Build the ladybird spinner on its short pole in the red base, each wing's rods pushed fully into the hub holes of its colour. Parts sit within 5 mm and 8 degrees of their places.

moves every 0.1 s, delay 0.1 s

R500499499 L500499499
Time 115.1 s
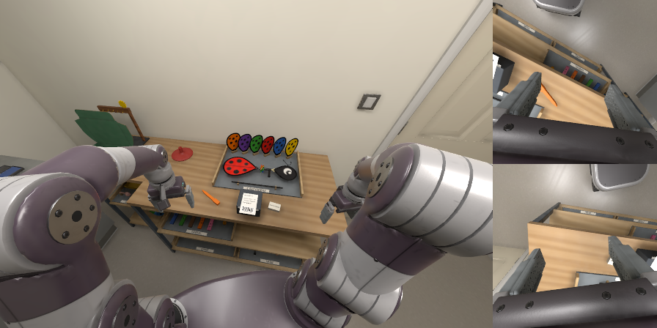C543 R576632323500600500402499482094e545534277 L436628330500600499402500482094e445537270

R500497499 L500498499
R500493500e500494500 L500493500e500494500
R499487500e500486501 L499487500e500486501
R499481499e500480500 L499481499e500481501
R500476499e499479498 L500476499e500479499
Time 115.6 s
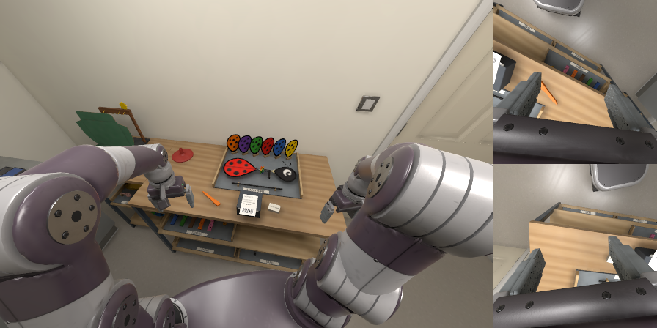C543 R576632323500600499402499482094e545535276 L436628330500600499402500482094e445538270

R500473499e498479497 L500473499e500479497
R500476499e499479498 L500476499e500479499
R500479499e500480500 L499480499e500480500
R500480500e500480500 L499480499e500480500
R499481500e500480501 L500481500e500480500
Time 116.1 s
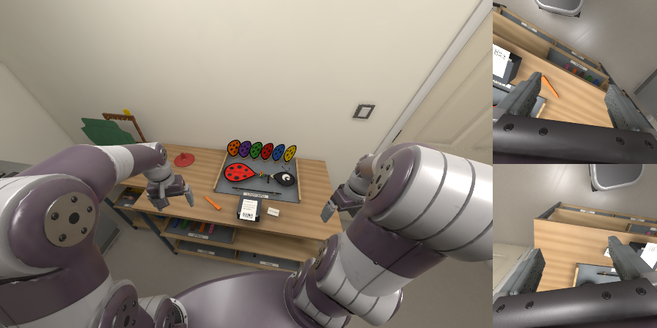C543 R577630323500600500402499482094e545535276 L436626330500600499402500482094e445537269

R499481499e500480500 L500481499e500480501
R500480499e500480500 L500480499e500480500
R500479499e500480500 L500480499e500480500
R500480499e500480500 L500480499e500480500
R499480499e500480500 L499480499e500481500
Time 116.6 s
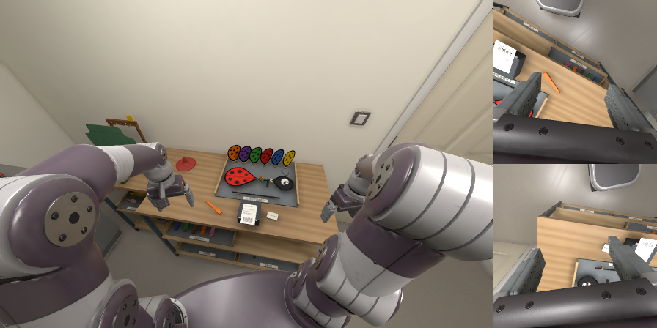C543 R576631323499600499402499482094e545535276 L437626330500600499402500482094e445537269

R499479499e500480500 L499479499e500480500
R500479499e500480500 L500479499e500480500
R500481500e501480501 L500481500e500480501
R500486500e502480503 L500486500e500481503
R500491499e502486503 L499492499e500487503
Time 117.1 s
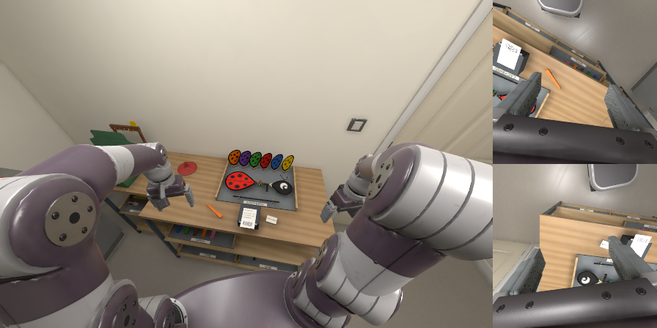C543 R577632323500600500402500482094e545534276 L437627330500600499402500482094e445537270

hold
R499499499
L500498499
hold
hold
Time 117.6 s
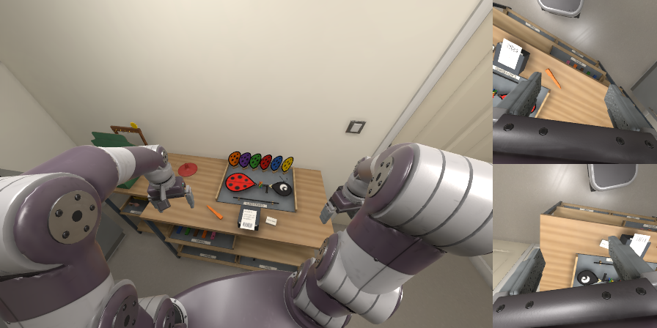C543 R576633323500600499402499482094e546534277 L437628329500600499402500482094e445537270

B503501497
B512504487
L499500501 B526509473
B539513461
B548516451
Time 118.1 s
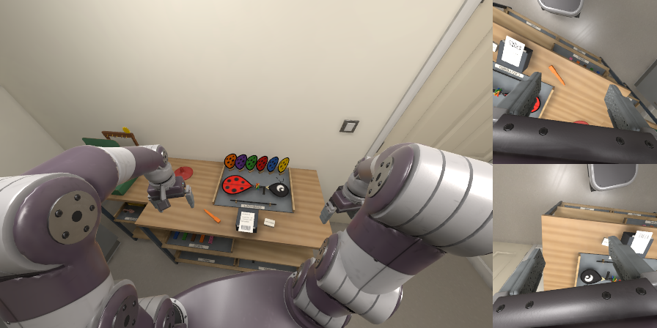C543 R576632324499600500402499482094e545534278 L436627331500600500402500482094e444537270

B553517446
B553517446
B549516450
B540513459
R503499496 B527509471
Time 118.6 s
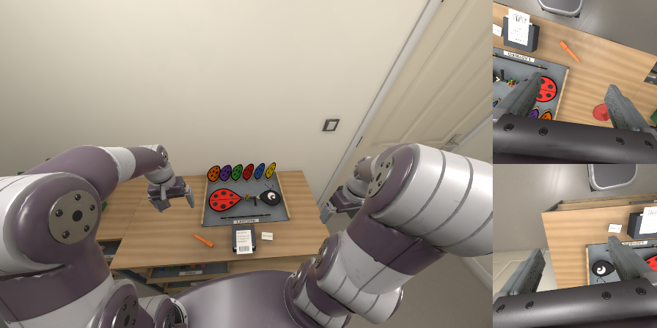C544 R577633322500600499402500482094e546534275 L437629329500600499402500482094e446537268

B513505486
hold
hold
hold
hold
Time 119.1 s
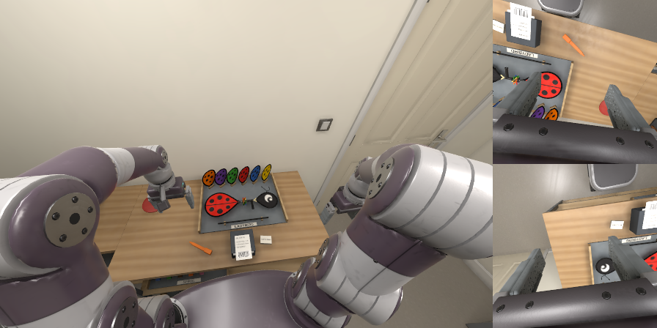C543 R576632323499600500402499482094e545534278 L436628330500600500402500482094e444537271

hold
hold
hold
hold
R496502499499502501500 L498502503501501500497
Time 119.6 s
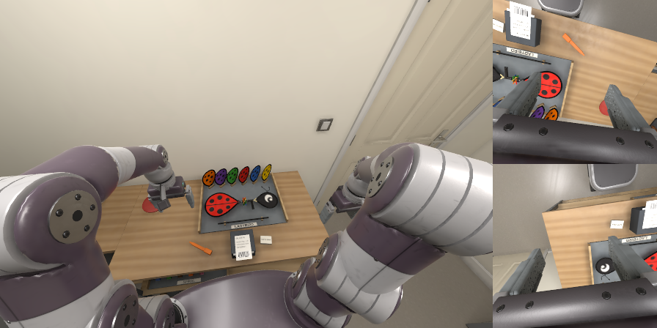C543 R576633323500600499402499482094e546534276 L437628330500600499402500482094e445537270

R489506503498505502495 L495506511502502499490
R480512509496508503500 L492511520504504499500
R472517512495512504492 L490515526505505499493
R467521514494514505500 L489515528506505498500
R464523514493515506496 L489515528506505498493
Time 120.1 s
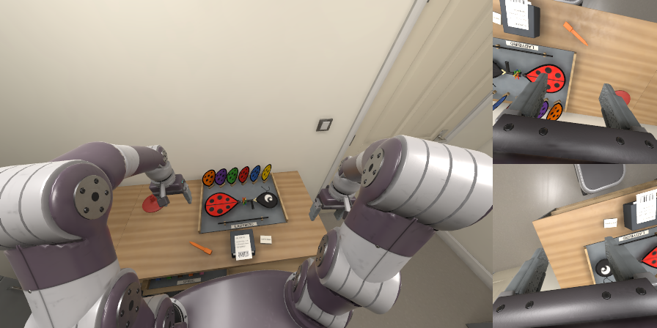C543 R565640328493599491400493500085e548536286 L432635341503600506401503489077e442540279

R462523514493516506500 L489515527506505499500
R461523514493517506495 L489515527506505499493
R461523514493517506500 L489514527506505499500
R462522515494516507496 L489514527506505498494
R462522515494516507500 L489515527506505498500
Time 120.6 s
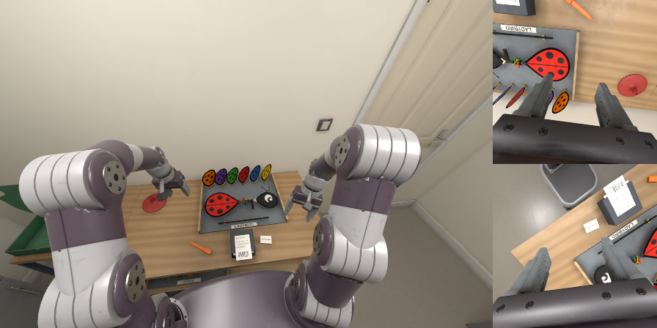C543 R544653336479596481406486532072e548543304 L426643356507599515400507499057e437547291

R462522515493517506495 L490515526507505499493
R462523515493517506500 L490515527507505499500
R462523515494517507496 L489514527506505498493
R462522516494517507500 L489514527506505498500
R462522516493517507495 L490514527506505499493
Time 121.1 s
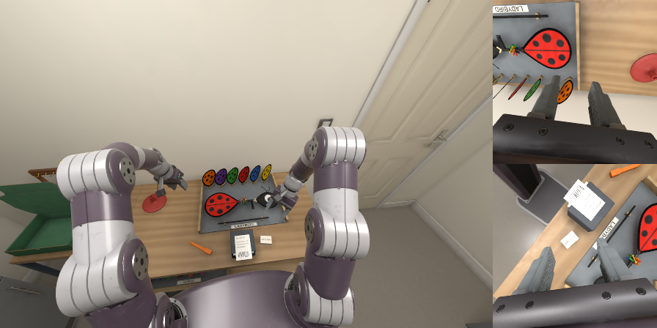C543 R523666344463590477423484562063e543555321 L420652371512596525401510510043e431556302

R462522516493516507500 L490514527506505499500
R462522517494516506496 L490514527507505499493
R462521517494517506500 L490514527507506498500
R462521516494517507495 L490514526506506498493
R462522516494517507500 L490514526506505499500
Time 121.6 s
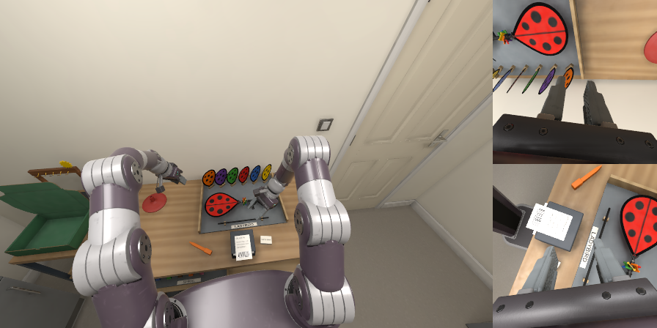C544 R504678352449583478444488582048e537566331 L415660385517593532403511520022e426566310

R463522517493517506492 L490514527506505499493
R463522518493517506500 L490514527506505498500
R463523518494517507500 L491513526506504498497
R466530517495516506500 L493510521506504499500
R471537515495514505500 L496507514
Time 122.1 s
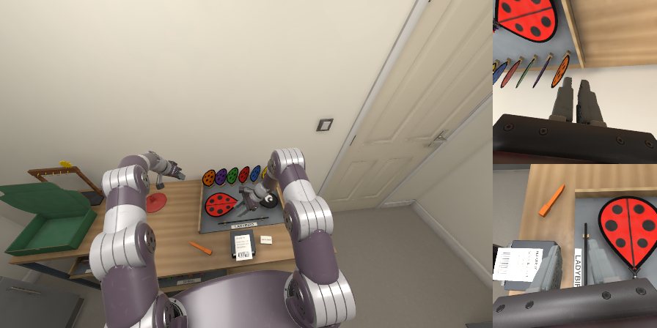C544 R482694362434574486475497597041e527588340 L410669400524589540406511531012e420586319

R480541510497510504500 L498502507502501500500
R490541505499506503489
R497531502 L501498498501500500500
R500519501
R501508500 L501499499
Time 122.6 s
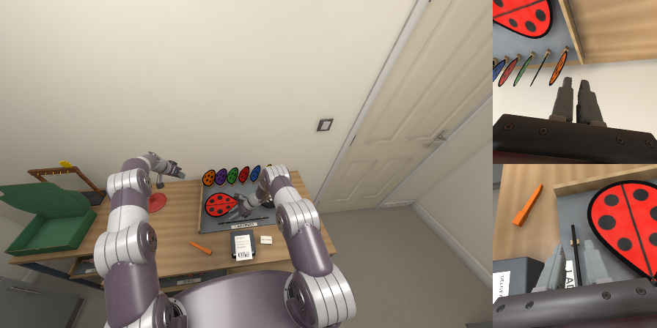C544 R476712365430571489485500599030e523606343 L409669402524588541406511532012e419588320

R501502499
hold
hold
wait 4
R501498499 L501498497
hold
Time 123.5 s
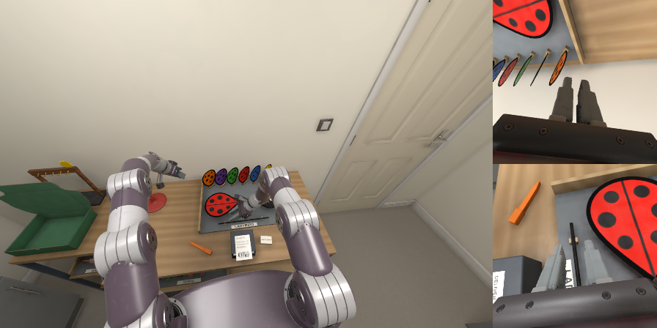C544 R476713365430571490485500599030e524608344 L409670402524588541406511532012e419588320

L501498498
R501499498
hold
R500500499
R500504498
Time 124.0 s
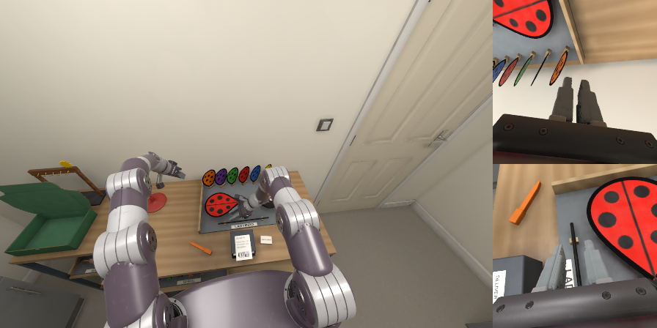C544 R476713365430571490485500599030e524608344 L409669402524588541406511532012e419588320

R500510497
R499518496500501500500
R499522495
R500520496
R500516497500500500494
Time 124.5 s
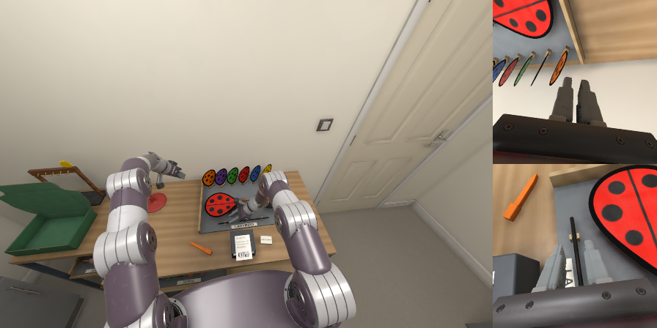C544 R476721363430571490486500599030e523617344 L409669402524588541406511532012e419588320

R501512498
R501509499
hold
R500501499
R501499499501500500477
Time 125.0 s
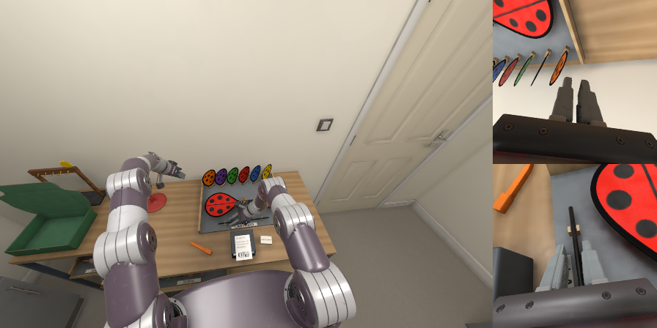C544 R476727363430571490486500599024e523621343 L409669402524588541406511532012e419588320

R501499499
hold
hold
R500498498
R500494498
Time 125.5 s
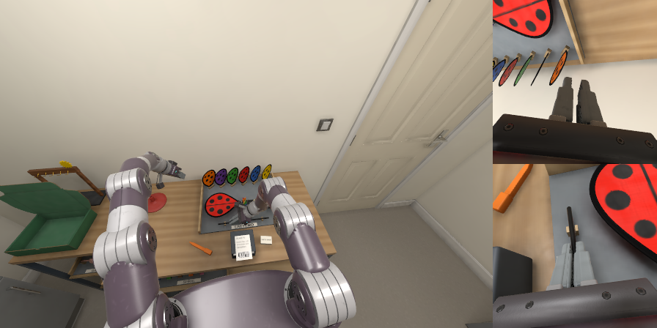C544 R476727363430571490486499599007e523621343 L409669402524588541406511532012e419588320

R501488498
R501481498
R501476499
R500473499501498499500
R501472499503495498500
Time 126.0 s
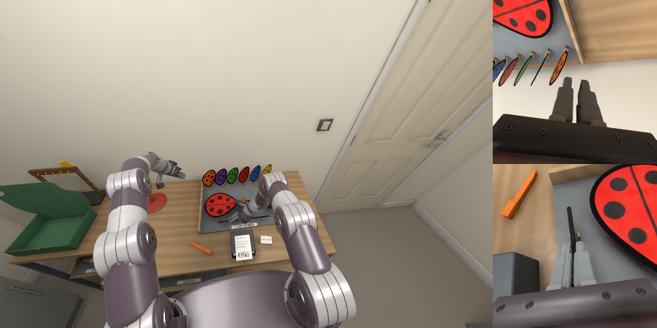C544 R476718363430571491486499599007e523610343 L409669402524588541406511532012e419588320

R501470499506491497500
R501468498508489496500
R501468498509488494500
R502468498509487494500
R502470499508488495500
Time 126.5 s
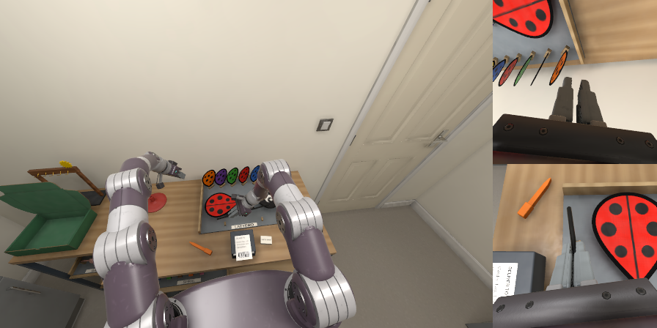C544 R476702362438578489468488594007e521591340 L409669402524588541406511532012e419588320

R501475499506490496500
R501482499504493497500
R501489499503496498500
R501494499
hold
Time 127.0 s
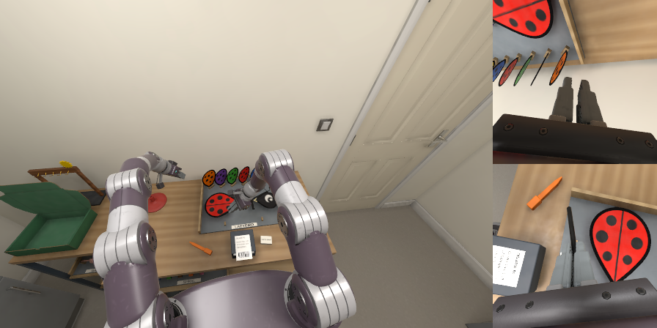C544 R477692362444582489455481587007e520583337 L409669402524588541406511532012e419588320

hold
hold
B500502500
B500508500
B501518500
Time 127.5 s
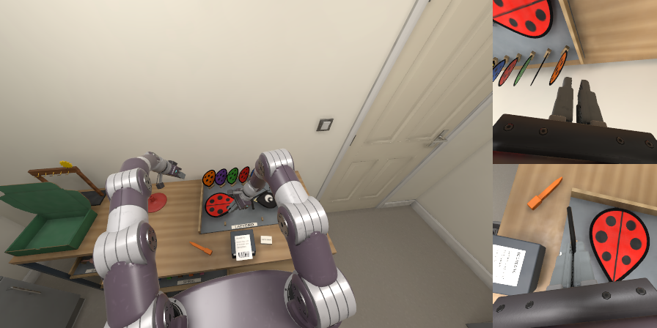C544 R476691362444582488455481587007e518583336 L408669402524588541406511532012e418588320

B502527500
B502536500
B502544500
B502551500
B503556500
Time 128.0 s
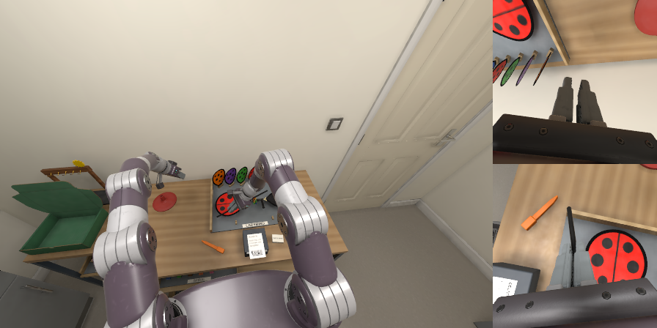C544 R476691362444582489455481587007e519583336 L409669402524588541406511532012e419588320

B503560500
B503564500
B503566500
B503567500
B503566501
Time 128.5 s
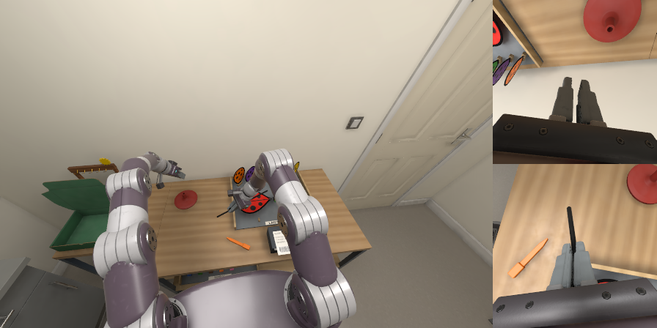C544 R477691363444582489455481587007e520583336 L409669402524588541406511532012e419588320

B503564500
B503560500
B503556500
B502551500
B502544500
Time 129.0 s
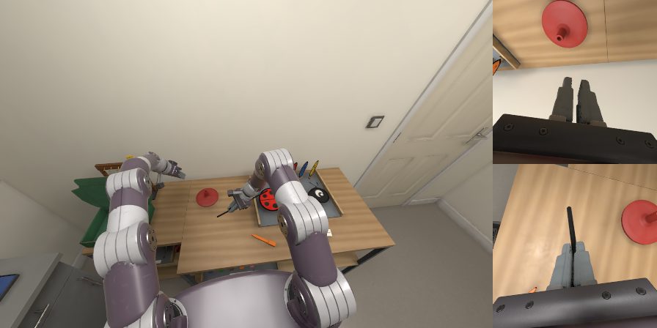C544 R477691363444582489455481587007e521583336 L409669402524588541406511532012e420588320

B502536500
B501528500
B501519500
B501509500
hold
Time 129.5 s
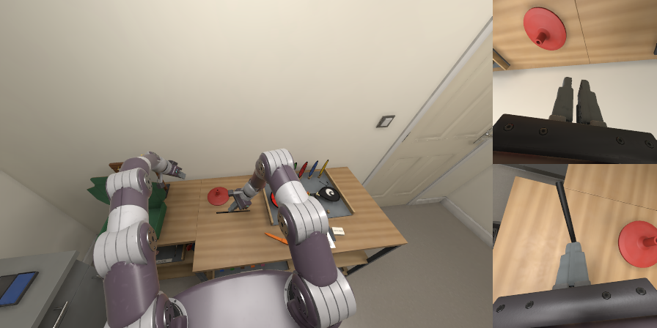C543 R478691363444582489455481587000e522583337 L410669402524588541406511532012e421587320

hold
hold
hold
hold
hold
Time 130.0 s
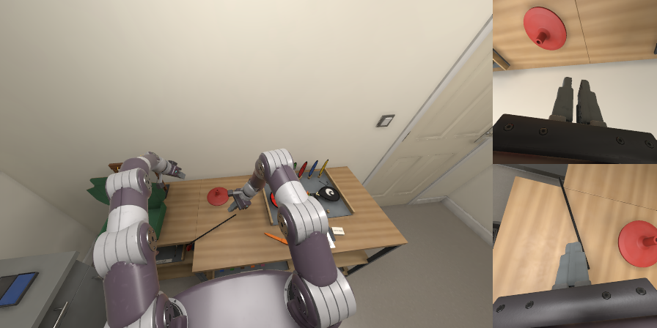C544 R477691363444582489455481587000e520583337 L409669402524588541406511532012e419588320

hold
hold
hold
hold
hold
